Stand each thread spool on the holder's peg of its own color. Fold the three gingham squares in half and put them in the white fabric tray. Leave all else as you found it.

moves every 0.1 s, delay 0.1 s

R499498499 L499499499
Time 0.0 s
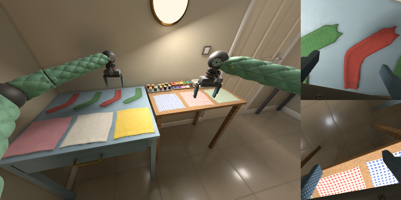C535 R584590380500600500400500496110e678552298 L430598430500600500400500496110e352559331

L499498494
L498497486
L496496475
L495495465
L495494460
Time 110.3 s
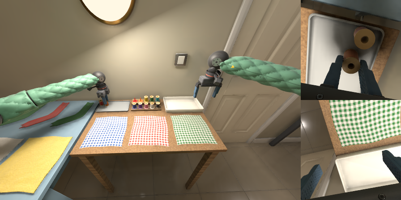C535 R584590380500600500400500496110e679552298 L410628416500600500498500600029e335573313

L500485499e503495504
L500477499e503490505
L500472499
L503473499
L508474500
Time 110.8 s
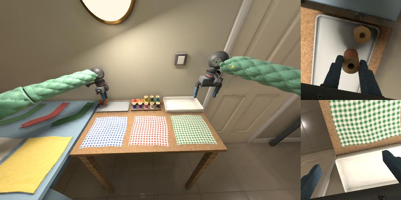C535 R584590380500600500400500496110e679552298 L410619416500600500498500600029e334569314

L519479500
L528482501
L533486502
L536488502
L538490501e523497524
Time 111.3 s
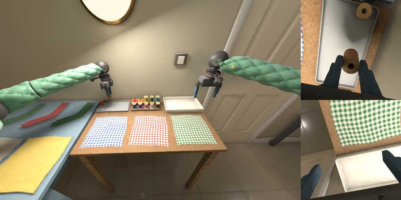C535 R584590380500600500400500496110e679552298 L422610417500600499498501600029e339566319

L540490501e525497525
L541491502e527500525
L542493502e528500525
L544493502
L543495502
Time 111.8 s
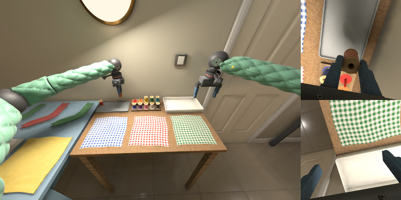C535 R584590380500600500400500496110e679551298 L443606418500600499498501600029e351564330

L542494502
L539496502501500499500
L534497501
L532498501e526500517
L529500501
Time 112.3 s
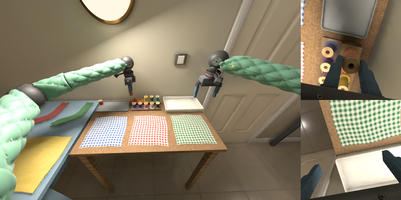C535 R584590380500600500400500496110e678552298 L463604419500600500498500600029e363564340

L529501501
L524504500
L521504501
L514506500
L511506499
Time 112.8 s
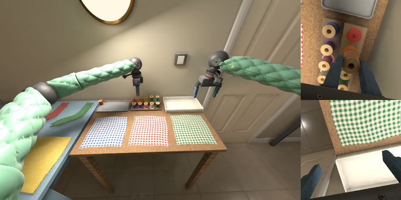C535 R583590380500600500400500496110e678552298 L476607420500600500498500600029e373565346

L506505499
L503503499
L501501499
hold
hold
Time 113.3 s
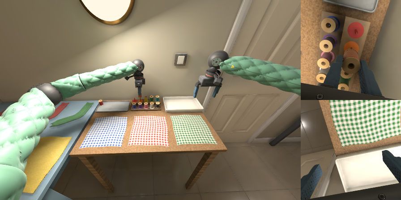C535 R583590380500600500400500496110e678552298 L479609420500600500498500600029e376566347

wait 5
L499500499
L499502499500499500500
L499504499
L499504499
L499505499
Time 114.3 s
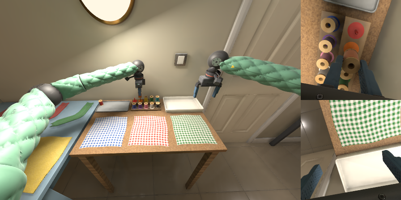C535 R583590380500600500400500496110e678552298 L479611420500600500497500600029e376567347

L499505499
L499505499
L499504499500500500500
L499505499
L499505499
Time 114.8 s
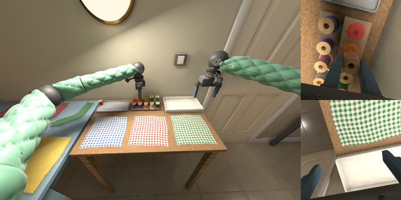C535 R583590380500600500400500496110e678552298 L479614420500600500497500600029e376569347

L499505499
L499504499
L499504499e506502503
L499504499
L499504499
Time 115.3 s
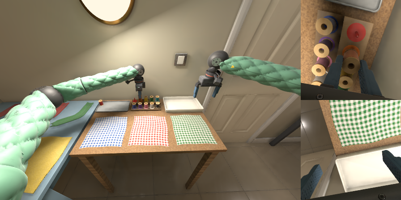C535 R583590380500600500400500496110e678552298 L479617420500600500497500600029e376570347

L499505498
L499505499
L499505499
L499504499
L499502499
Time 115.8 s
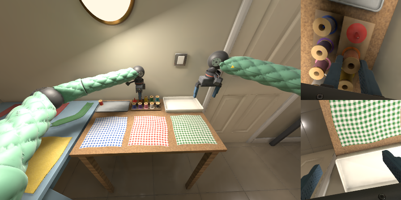C535 R583590380500600500400500496110e678552298 L479620420500600500497500600029e376571347

hold
hold
L499500499500500500512
hold
hold
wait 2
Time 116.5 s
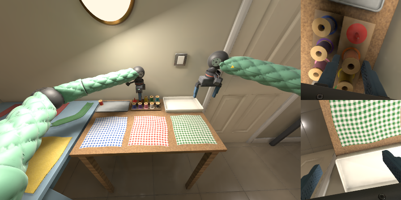C535 R583590380500600500400500496110e678552298 L479621420500600500497500600041e376572347

hold
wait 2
L499493499
L499487499
L499482499
L496481498
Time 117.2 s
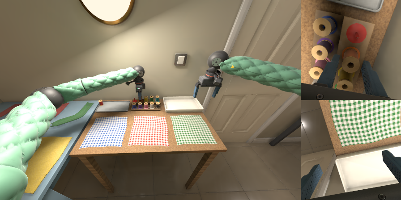C535 R583590380500600500400500496110e678552298 L479619420500600500497500600041e376571347

L485482498
L473485498e488494494
L465490498e483496491
L465495498e483499490
L463499498e481503488
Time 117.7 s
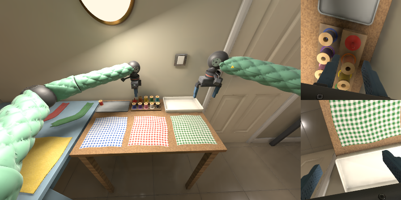C535 R583590380500600500400500496110e678552298 L470611420500600500497500600041e369567344

L461498498e479502486
L459500497e480504486
L458499497e481502486
L457500497e479501484
L457501497
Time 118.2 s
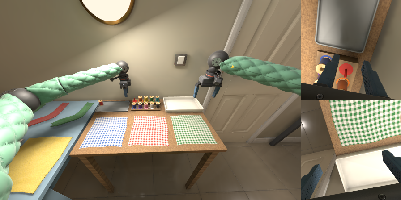C535 R584590380500600500400500496110e678552298 L450612419500600500497500600041e356567335

L456500497
L457499498
L458500497
L460501497e485501485
L462501498e488499488
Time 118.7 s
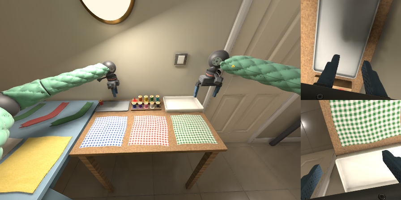C535 R584589380500600500400500496110e678552298 L429611419500600500497500600041e344566324

L464501498
L466502497
L468502498500501500500
L471504498
L474505498
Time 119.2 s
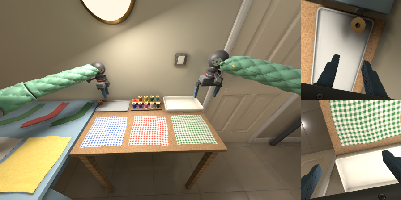C535 R584590380500600500400500496110e679552298 L411613418500600500497500600041e336566316

L476506498
L480507498
L484508498e498502497
L488508499
L493506499
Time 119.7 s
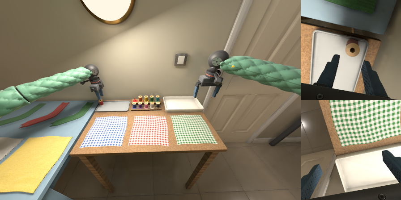C535 R584590380500600500400500496110e679552298 L400617418500600500498500600041e332568310

L495505499
hold
hold
hold
hold
hold
